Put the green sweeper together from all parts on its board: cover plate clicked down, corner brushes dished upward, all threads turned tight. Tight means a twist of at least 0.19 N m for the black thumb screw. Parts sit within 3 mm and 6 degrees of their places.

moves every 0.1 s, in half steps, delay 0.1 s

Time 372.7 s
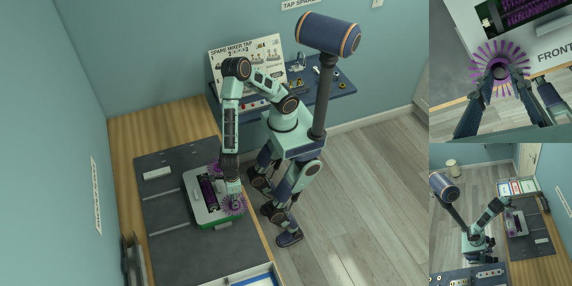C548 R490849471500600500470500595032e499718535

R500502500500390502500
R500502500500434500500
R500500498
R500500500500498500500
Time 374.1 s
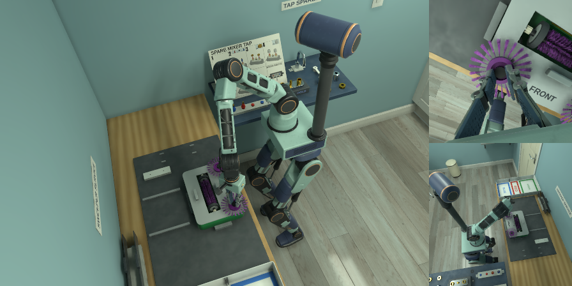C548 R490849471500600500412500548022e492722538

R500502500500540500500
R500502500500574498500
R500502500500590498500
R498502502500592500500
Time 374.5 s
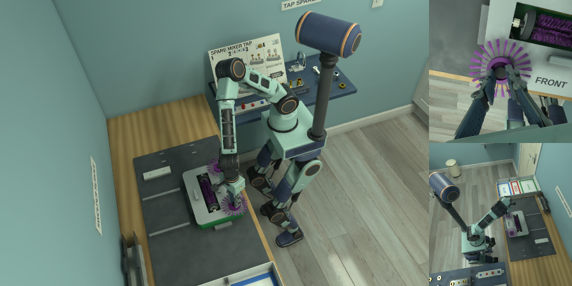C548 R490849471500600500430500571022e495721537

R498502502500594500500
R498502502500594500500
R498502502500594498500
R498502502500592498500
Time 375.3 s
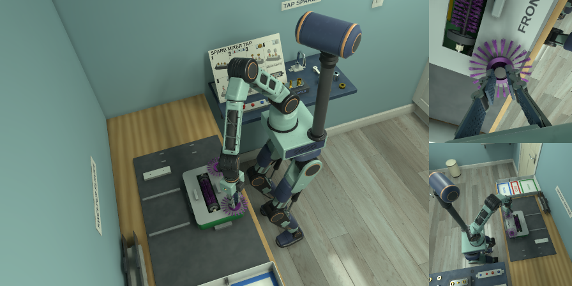C548 R490849471500600500565500576022e507715529

R498500504502592500500
R498500506500592500500
R498500506500592498500
R498500506502592498500
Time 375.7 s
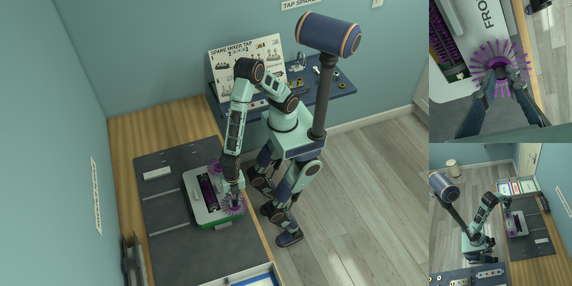C548 R490849471500600499598500517022e512714526

R498500506502594498500
R498500506500594498500
R498500506500594498500
R498500506500592498500
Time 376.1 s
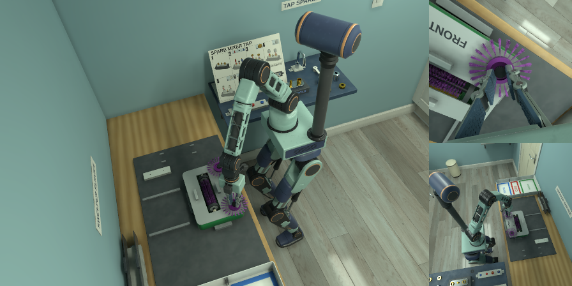C548 R490849471500600499587500450022e517713522

R498500506500594498500
R498500506498592498500
R498500506498594498500
R498500504500594500500
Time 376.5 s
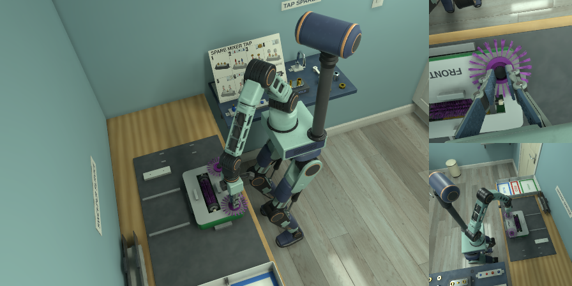C548 R490849471500600498534499406022e522713519

R498500504500592500500
R498500504500592500500
R498500504498594500500
R498500504498592500500
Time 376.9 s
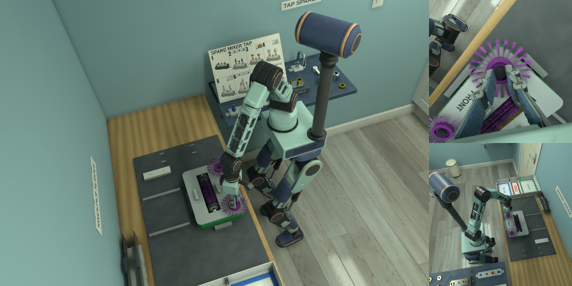C548 R490849471499600500465499406022e528713515

R498500504498592498500
R496500504500592498500
R496498504500592500500
R496498504500594500500
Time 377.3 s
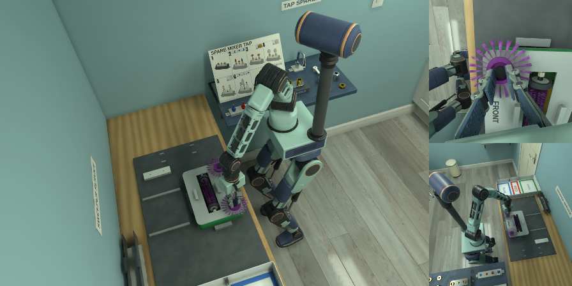C548 R490849471500600499413500450022e533714512

R496498504498592500500
R496500504498594500500
R496500504500594500500
R494498504500580500500
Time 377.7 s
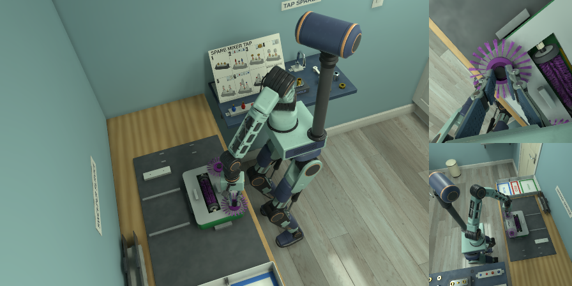C548 R490849471500600498402500517022e538715508

R494498504500550502500
R494498504500524502510
R494500502500510500500
hold
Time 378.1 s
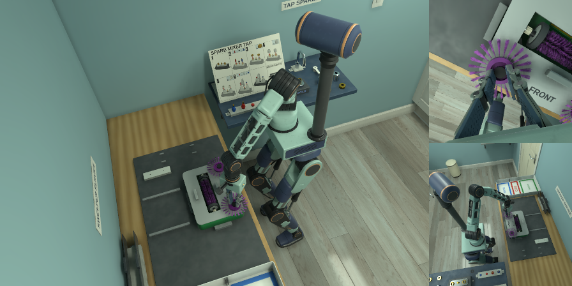C548 R490849471499600499412500548027e542717506

hold
hold
hold
R502498502502448502500
R502498500502400502500
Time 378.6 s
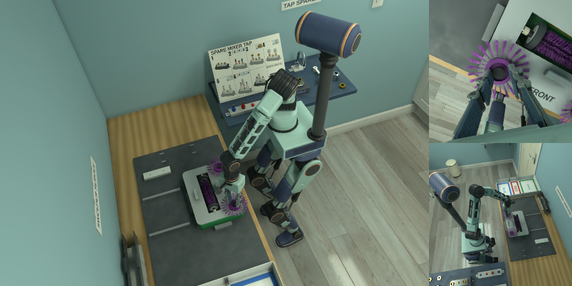C548 R490849471499600499413500549032e542717506

R498498500502384502500
R498498500502382500500
R502498500502380500500
R500498498502382502500
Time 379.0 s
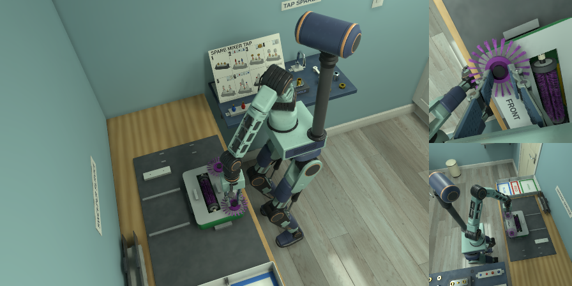C548 R490849471499600499405499469032e535714511

R500500500502382502500
R500500500502384500500
R500500500502382500500
R500500498500382502500
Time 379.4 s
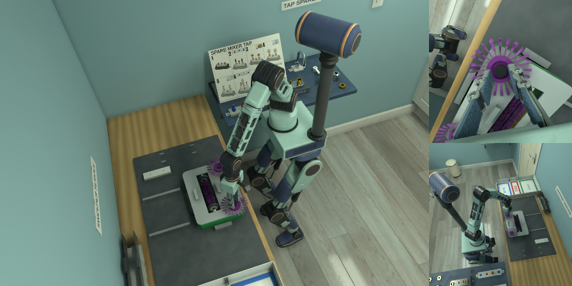C548 R490849471499600499465499406032e529713515

R502500498500382502500
R502500500502384500500
R500500502502384500500
R500500500502384500500
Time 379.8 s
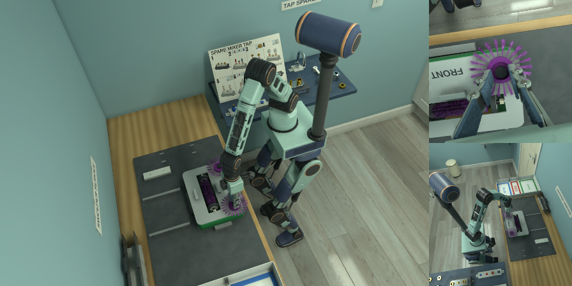C548 R490849471499600499552499414032e522712520

R502500500502382502500
R502500500500382502500
R500500500500382500500
R500500500502382500500
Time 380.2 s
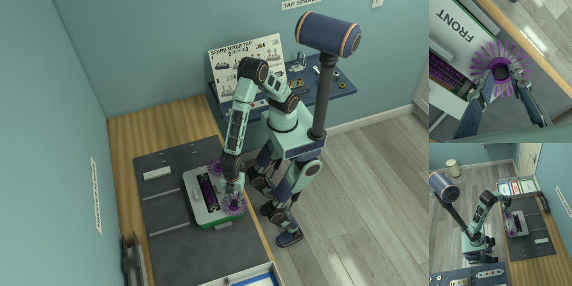C548 R490849471500600499599500486032e515713525

R500502500502382502500
R500502500500384502500
R500500500500382500500
R500500500500380500500e471510518
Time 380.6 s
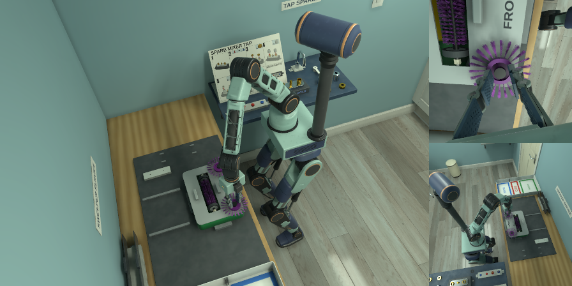C548 R490849471500600500573500568032e508715529

R502500500500382500500
R502500500500380502500
R500502500500382502500
R502504500500384500500
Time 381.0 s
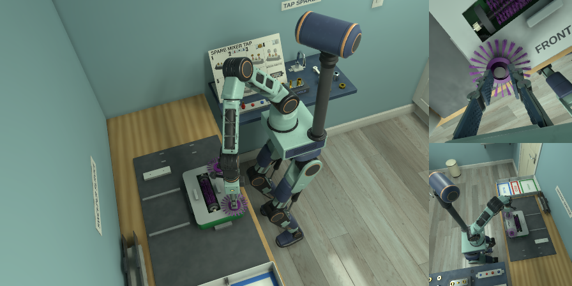C548 R490849471500600500490500600032e501717533

R500502500500382500500
R500502500500392500500
R500502500500432500500
R500500500500476500500
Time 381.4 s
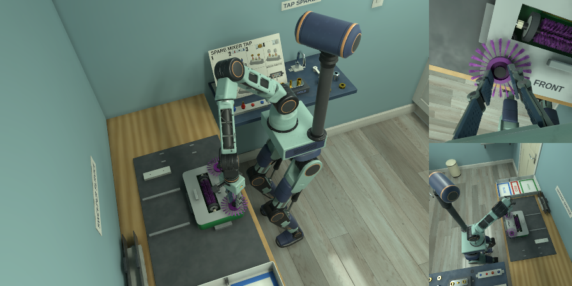C548 R490849471500600500418500557032e493722538

hold
hold
hold
hold
R500500500500500500485
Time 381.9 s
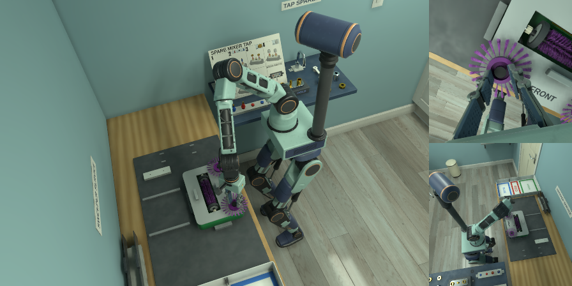C548 R490849471500600500412500548032e492722539

hold
hold
hold
hold
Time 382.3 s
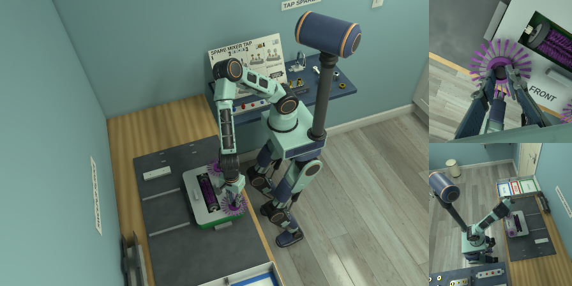C548 R490849471500600501412500548022e492722538

R500500500500500500494
hold
R500502500
R500502500500522500500
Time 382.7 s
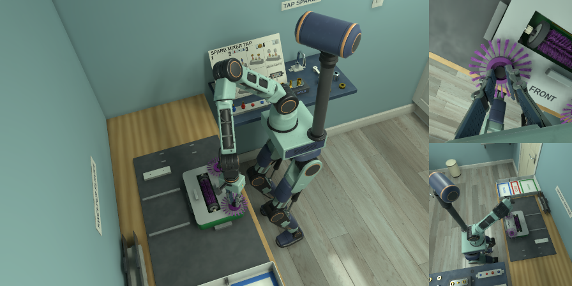C548 R490849471500600501412500548021e492722538

R500502500500558500500
R500502500500584500500
R500502500500592500500
R500502500500592500500
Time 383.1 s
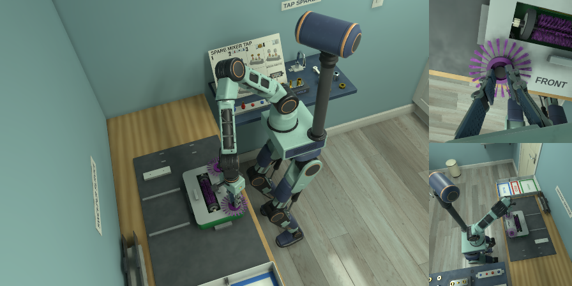C548 R490849471500600500436500577021e495720536

R498502500502592500500
R498502502502592500500
R498502502500592500500
R498502502500594500500
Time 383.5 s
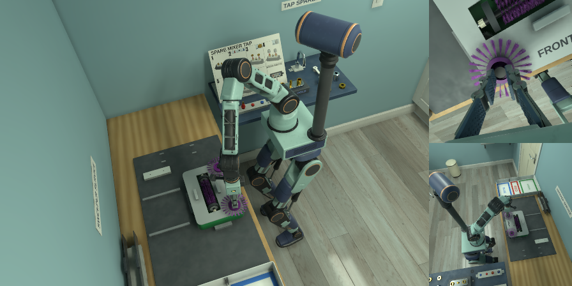C548 R490849471500600501500499600021e501717532

R498502502500594498500
R498502504500592500500
R498502504502592500500
R498502504502594500500
